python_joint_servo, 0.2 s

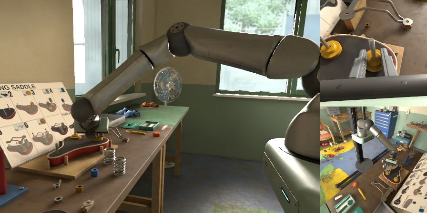R joints 28 71 39 80 -112 72 -52, 708 -222 78, 30 -77 -56, -93 -36 0, 24. Torso joints 556. Base. Camera 269 483 313, 25 -96 -15, -97 -26 3
arm.servo_j([0.497, 1.234, 0.684, 1.391, -1.958, 1.265, -0.899])
arm.gripper.move(0.024)
torso.move(0.556)
base.move(0.000, 0.000, 0.000)

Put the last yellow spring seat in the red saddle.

arm.servo_j([0.493, 1.243, 0.677, 1.385, -1.961, 1.261, -0.893])
arm.gripper.move(0.038)
